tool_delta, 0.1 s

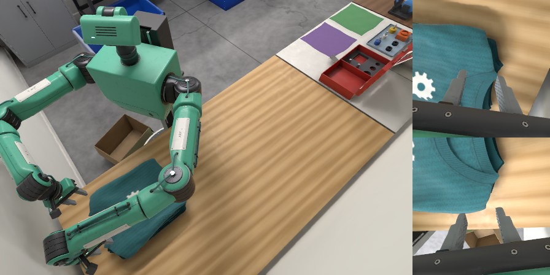R -572 924 293, 16 98 12, -76 20 -62, 45. L -428 921 113, 16 98 13, -77 20 -61, 45. Base. Camera 1900, -6 86 51, 100 7 0

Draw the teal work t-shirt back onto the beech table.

R501501501500500500500 L500501501500500500500 B500500500
